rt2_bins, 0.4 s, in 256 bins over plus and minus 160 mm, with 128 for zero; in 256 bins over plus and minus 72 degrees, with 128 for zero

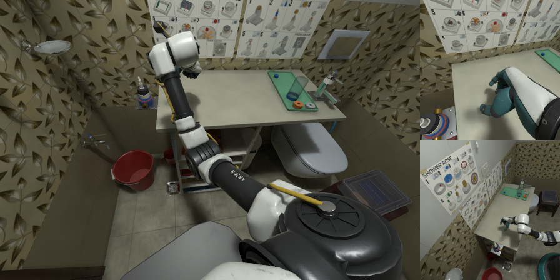R 674 -301 130, 45 21 -87, 42 -91 0, 34, tips 15 13 124, 15 80 125, 6 43 74, -10 40 66, -21 40 59. Base. Head -34 45. Camera 125 -48 474, 48 -39 -78, -55 -83 8

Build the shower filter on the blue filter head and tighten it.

0 98 60 129 128 128 104 179 128 130 128 128 126 128 128 128 128 128 128 128 129 128 128 128 128 128 128 128
